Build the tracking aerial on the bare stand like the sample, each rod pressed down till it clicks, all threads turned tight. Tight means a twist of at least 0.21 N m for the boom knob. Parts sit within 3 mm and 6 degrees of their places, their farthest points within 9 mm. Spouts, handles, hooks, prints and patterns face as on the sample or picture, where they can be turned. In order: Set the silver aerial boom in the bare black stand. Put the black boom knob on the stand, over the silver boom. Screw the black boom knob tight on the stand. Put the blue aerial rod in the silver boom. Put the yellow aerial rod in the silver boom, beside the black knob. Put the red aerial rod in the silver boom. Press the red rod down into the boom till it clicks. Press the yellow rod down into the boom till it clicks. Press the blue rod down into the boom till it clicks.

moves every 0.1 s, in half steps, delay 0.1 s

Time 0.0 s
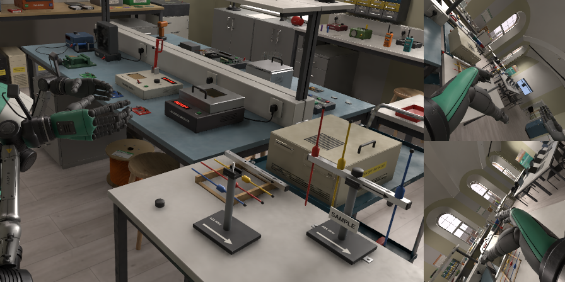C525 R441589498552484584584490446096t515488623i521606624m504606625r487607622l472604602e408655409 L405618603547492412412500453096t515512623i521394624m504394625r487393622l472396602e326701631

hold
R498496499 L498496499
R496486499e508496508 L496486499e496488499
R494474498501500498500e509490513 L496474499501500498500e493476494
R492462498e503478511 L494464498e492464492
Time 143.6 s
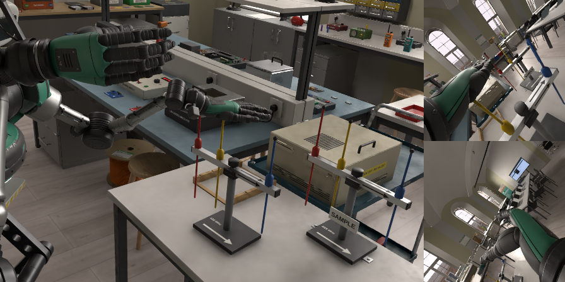C525 R473531420579484560559490420096t515488623i521606624m504606625r487607622l472604602e419617372 L525622538547588511415548479029t556396574i527359600m505347602r483356598l460378585e419639564

L504520501
L506524502
L508528502
L508532502
L504502501500500500500
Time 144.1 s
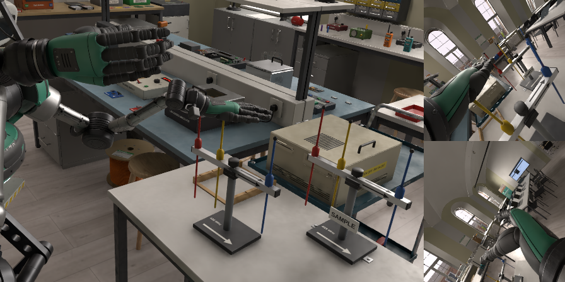C525 R472531419579484560559490420096t515488623i521606624m504606625r487607622l472604602e419617372 L525623538547588511415548480029t556396574i527359600m505347602r483356598l460378585e419639564

L501502502
hold
hold
hold
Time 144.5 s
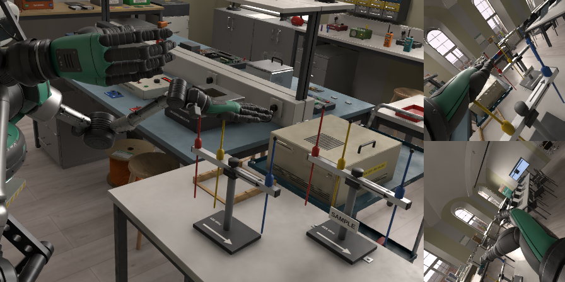C525 R473531420579484560559490420096t515488623i521606624m504606625r487607622l472604602e419617372 L525622538546588511414547480029t556396574i527359600m505347602r483356598l460378585e420638564

hold
hold
L502506501
L500510500
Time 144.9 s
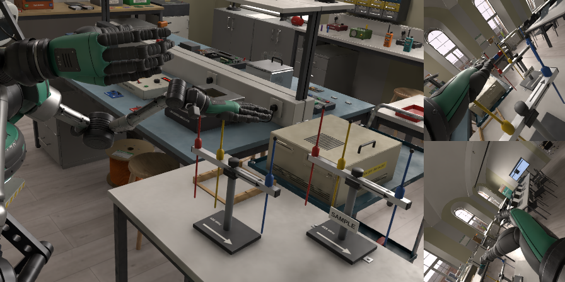C525 R473531420579484560559490420096t515488623i521606624m504606625r487607622l472604602e419617372 L525622538546588511414548479029t556396574i527358600m505347602r483356598l460378585e419638564

L500514500
L502518501
L506522502
L508526502
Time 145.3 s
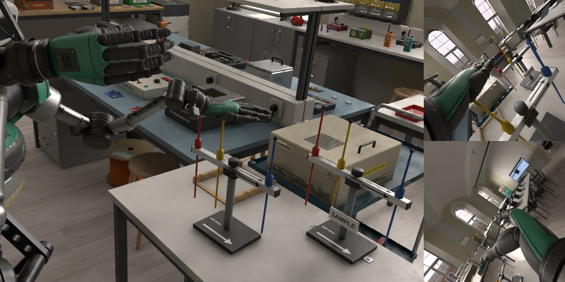C525 R472531420579484560559490420096t515488623i521606624m504606625r487607622l472604602e419617372 L525623538546588511415548480029t556396574i527358600m505347602r483356598l460378585e419639564

L508530502
L508534502
L508538502
L510542503
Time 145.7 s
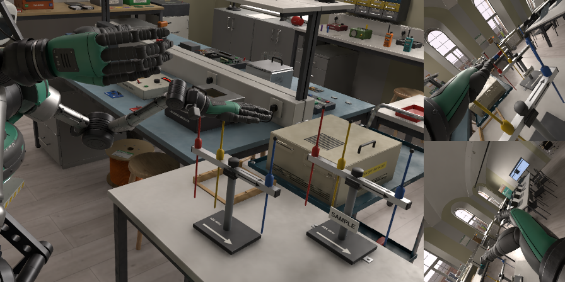C525 R472531419579484560559490420096t515488623i521606624m504606625r487607622l472604602e419617372 L525623538546588511414547480029t556396574i527358599m505347602r483356598l460378585e420639564

L511544505
L513548506
L507506504500500500500
L506506502498500499500
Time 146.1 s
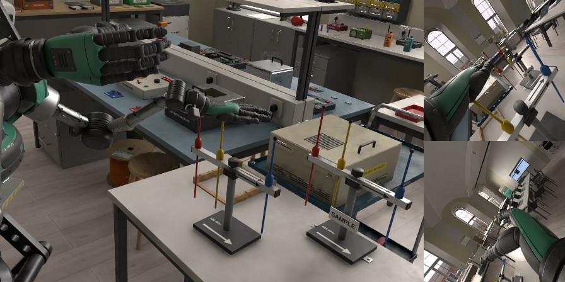C525 R471531419579484560559490420096t515488623i521606624m504606625r487607622l472604602e419617371 L524623538545588512414547480029t556396574i527358599m505347602r483356598l460378585e420638563

hold
hold
hold
hold
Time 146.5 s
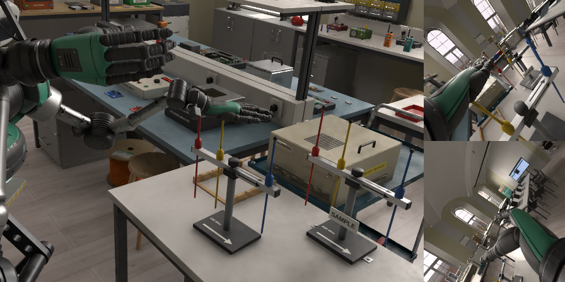C525 R473531420579484560559490420096t515488623i521606624m504606625r487607622l472604602e419617372 L525623538546588511414547479029t556396574i527358599m505347602r483356598l460378585e420639563

L508482494499502498500
L517458484
L539452459
L556464435
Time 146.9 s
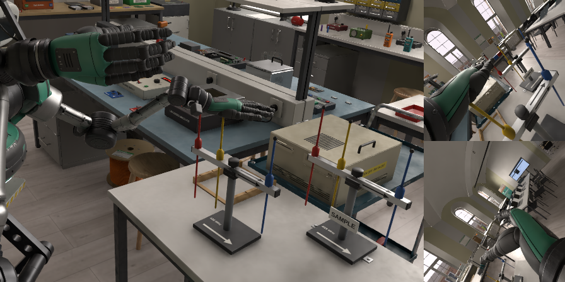C525 R473531420579484560559490420096t515488623i521606624m504606625r487607622l472604602e419617372 L528618535546588510414547480029t556396574i527358599m505347602r483356598l460378585e425635559

L565480423501500498500
L570490422
L570498422
L567504423e537456436
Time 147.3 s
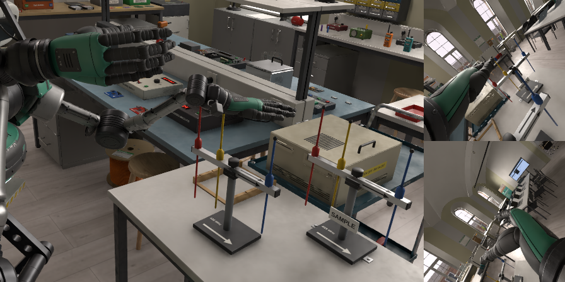C525 R473531420579484560559490420096t515488623i521606624m504606625r487607622l472604602e419617372 L542614519546588510414547480029t556396574i527358599m505347602r483356598l460378585e436627544

L564518429e531450450
L557530439e523456455
L536542460
L516546482
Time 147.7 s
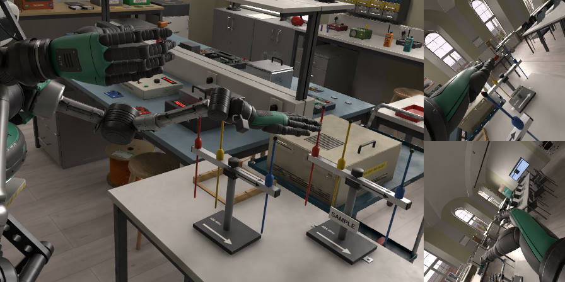C525 R473531420579484560559490420096t515488623i521606624m504606625r487607622l472604602e419617372 L555619505546588511414547480029t556396574i527358599m505347602r483356598l460378585e441619534

L503532497i500498497
hold
hold
hold
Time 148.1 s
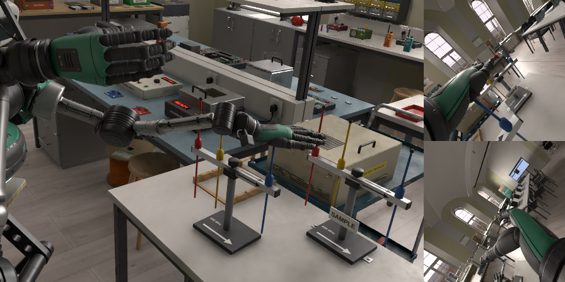C525 R473531420579484560559490420096t515488623i521606624m504606625r487607622l472604602e419617372 L556624504547588510415548480029t556396574i527359600m505347602r483356598l460378585e441620534

L501500498
L501504498
L500508500
L500512500
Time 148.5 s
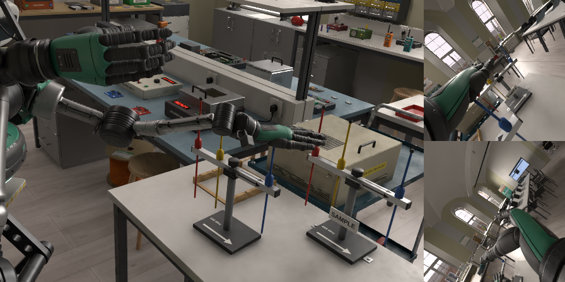C525 R473531420579484560559490420096t515488623i521606624m504606625r487607622l472604602e419617372 L556625504547588510415548480029t556396574i526359600m505347602r483356598l460378585e440621533

L500510500
L500514500
L502518501
L504522501
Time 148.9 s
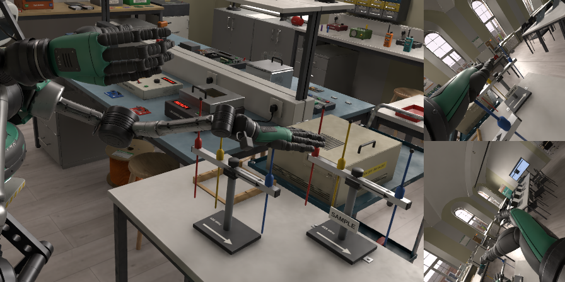C525 R472531420579484560559490420096t515488623i521606624m504606625r487607622l472604602e419617372 L556625503547588510415548480029t556396574i526359600m505347602r483356598l460378585e440621533

L504526501
L504530501
L505534504
L505538504
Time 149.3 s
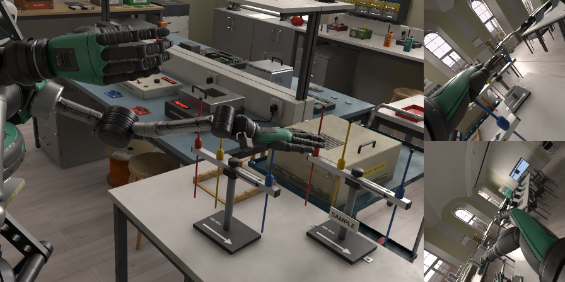C525 R472531420579484560559490420096t515488623i521606624m504606625r487607622l472604602e419617372 L556626503546588510414548481029t556396574i526359600m505347602r483356598l460378585e441621533

L507540504
L506544502
L508548502
L506504500500500500500
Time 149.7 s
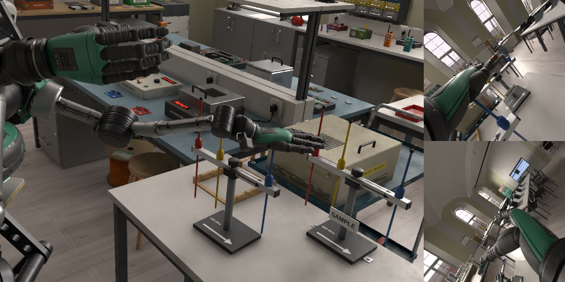C525 R472531420579484560559490420096t515488623i521606624m504606625r487607622l472604602e419617372 L556626503546588510414547481029t556396574i526359600m505347602r483356598l460378585e441620532

L505504504
hold
L502506501500498494500
hold
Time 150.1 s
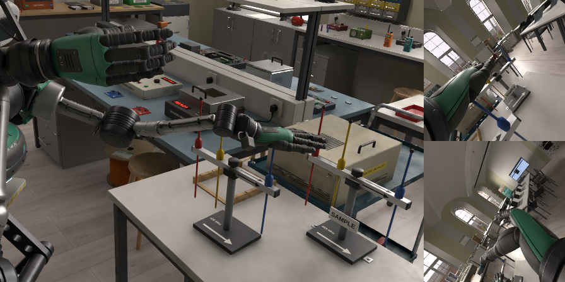C525 R473531420579484560559490420096t515488623i521606624m504606625r487607622l472604602e419617372 L556626503546588510414547480029t556396574i526359600m505347602r483356598l460378585e441620533

hold
L499480502499500498500
L493450502499498496500
L470428496
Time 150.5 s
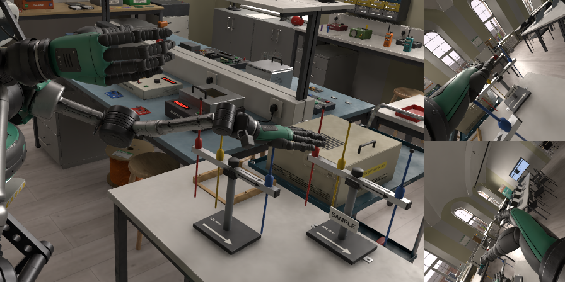C525 R473531420579484560559490420096t515488623i521606624m504606625r487607622l472604602e419617372 L556623503546588510414547480029t556396574i526359600m505347602r483356598l460378585e441620533

L441430488
L418450483e490516535
L406474480e485526537
L400490478
